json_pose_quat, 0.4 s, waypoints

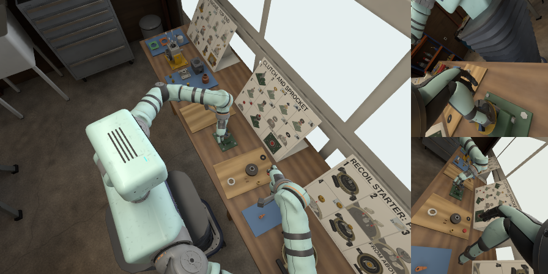R 416 -120 1128, 0 0 -100, 47 88 0, 81, tips 13 -10 103, 18 89 104, 3 90 105. L 386 217 954, 0 0 -100, 47 88 0, 30, tips 13 -10 91, 13 -68 92, 5 -36 62. Base. Camera 141 -257 1950, 16 45 -88, 90 -44 -6
{"right": {"position": [0.416, -0.120, 1.128], "rotation": [0.001, -0.242, -0.970, 0.000], "gripper": 0.081, "thumb": [0.013, -0.010, 0.103], "index": [0.018, 0.089, 0.104], "middle": [0.003, 0.090, 0.105]}, "left": {"position": [0.386, 0.217, 0.954], "rotation": [0.002, 0.245, 0.970, 0.000], "gripper": 0.030, "thumb": [0.013, -0.010, 0.091], "index": [0.013, -0.068, 0.092], "middle": [0.005, -0.036, 0.062]}, "base": [0.000, 0.000, 0.000]}

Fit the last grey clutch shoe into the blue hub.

{"left": {"position": [0.388, 0.224, 1.001], "rotation": [0.001, 0.236, 0.972, -0.001]}}
